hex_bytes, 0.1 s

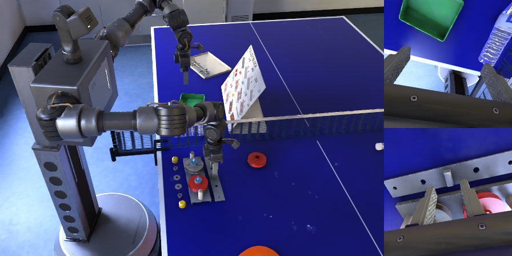R 78 1097 1096, 0 100 0, 15 0 -99, 38. L -50 924 1549, -1 100 0, 15 0 -99, 110. Camera 1160, -1 63 78, 100 1 0

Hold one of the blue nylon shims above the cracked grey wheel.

7807AB732800800800A6A800800800800800800000
